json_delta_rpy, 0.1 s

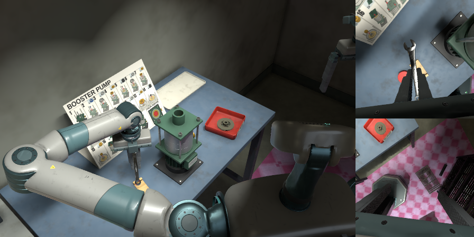R 455 -344 419, 1 0 -100, 0 -100 0, 128. L 465 366 114, 1 0 -100, 5 -100 0, 13. Base. Camera -313 318 1088, 71 -10 -69, -14 -99 0

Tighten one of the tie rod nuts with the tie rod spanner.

{"left": {"position": {"x": 10.6, "y": 5.4, "z": 23.1}, "rotation": {"roll": 0.1, "pitch": 0.0, "yaw": -6.5}, "grip": 0.00}}
